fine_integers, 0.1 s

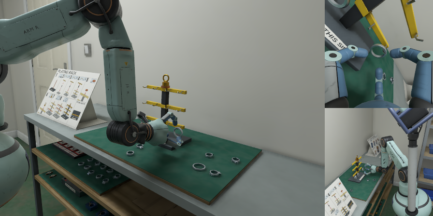R 480 -306 81, 97 -2 -24, 10 -87 49, 50, tips 0 -33 134, 28 17 134, -29 17 134. Base. Camera -154 -762 356, 75 62 -23, 64 -77 4
48037,-30562,8124,21652,5556,16909,5048,0,-3336,13448,2846,1680,13385,-2870,1691,13447,0,0,0

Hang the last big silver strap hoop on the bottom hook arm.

44643,-31886,8916,22800,5216,14153,5068,0,-3397,13367,2869,1703,13396,-2855,1694,13455,0,-18,0
